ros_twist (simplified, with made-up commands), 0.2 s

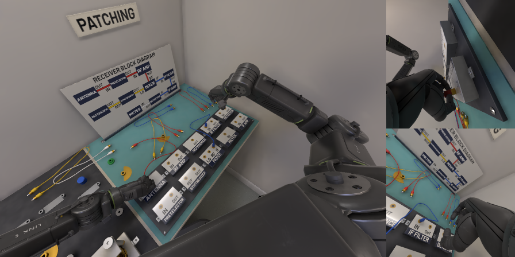R 501 -289 1053, 4 -17 -99, 97 26 0, 12, tips 15 22 91, 14 57 92, 5 37 62, -8 34 56, -18 32 50. L 370 68 890, 71 -41 -57, 45 89 -7, 0, tips 12 -35 88, 15 -52 91, 5 -38 53, -9 -36 47, -19 -35 43. Base. Head -22 51. Camera 123 -30 1453, 58 -23 -78, -37 -93 0

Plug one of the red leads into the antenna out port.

right_twist: {linear: {x: 0.000, y: 0.000, z: 0.000}, angular: {x: 0.00, y: 0.00, z: 0.00}}
right_gripper: {position: 0.013}
right_thumb: {thumb_x: 0.000, thumb_y: 0.000, thumb_z: 0.000}
right_index: {index_x: 0.000, index_y: 0.000, index_z: 0.000}
right_middle: {middle_x: 0.000, middle_y: 0.000, middle_z: 0.000}
right_ring: {ring_x: 0.000, ring_y: 0.000, ring_z: 0.000}
right_little: {little_x: 0.000, little_y: 0.000, little_z: 0.000}
left_twist: {linear: {x: 0.003, y: -0.009, z: 0.009}, angular: {x: 0.00, y: 0.00, z: 0.00}}
left_gripper: {position: 0.000}
left_thumb: {thumb_x: 0.000, thumb_y: 0.000, thumb_z: 0.000}
left_index: {index_x: 0.000, index_y: 0.000, index_z: 0.000}
left_middle: {middle_x: 0.000, middle_y: 0.000, middle_z: 0.000}
left_ring: {ring_x: 0.000, ring_y: 0.000, ring_z: 0.000}
left_little: {little_x: 0.000, little_y: 0.000, little_z: 0.000}
cmd_vel: {linear: {x: 0.000, y: 0.000}, angular: {z: 0.00}}
head: {pan: 0.00, tilt: 0.00}
